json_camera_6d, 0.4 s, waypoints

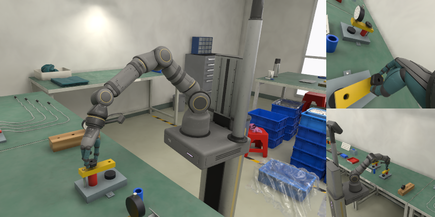R -235 176 746, -3 94 33, -29 30 -91, 20, tips 13 16 104, 12 61 105, 5 38 53. Base. Camera 1324, 3 -95 -32
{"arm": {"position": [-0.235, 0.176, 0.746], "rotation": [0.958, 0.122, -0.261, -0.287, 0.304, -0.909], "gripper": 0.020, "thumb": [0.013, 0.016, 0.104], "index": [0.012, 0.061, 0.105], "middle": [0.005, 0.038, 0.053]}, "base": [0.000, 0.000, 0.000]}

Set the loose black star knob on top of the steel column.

{"arm": {"position": [-0.236, 0.176, 0.747], "rotation": [0.431, 0.306, -0.849, -0.902, 0.109, -0.418], "gripper": 0.005, "thumb": [0.014, 0.034, 0.100], "index": [0.014, 0.046, 0.102], "middle": [0.005, 0.037, 0.054]}, "base": [0.000, 0.000, 0.000]}
